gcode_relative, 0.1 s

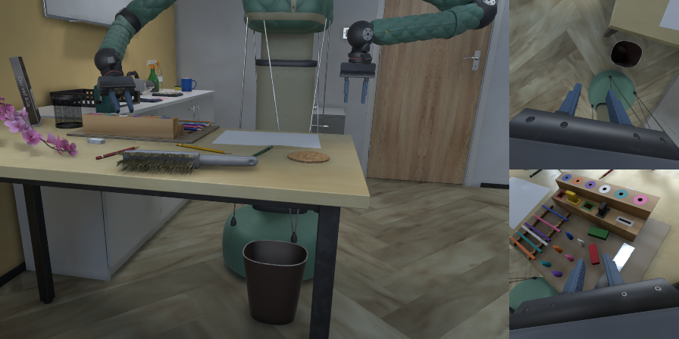R 594 -446 802, 50 51 -70, 71 -71 -1, 33. L 382 290 842, 0 0 -100, 0 -100 0, 46. Base. Camera 1739 190 958, -95 -17 -27, -18 98 2

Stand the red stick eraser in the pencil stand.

G4 P0
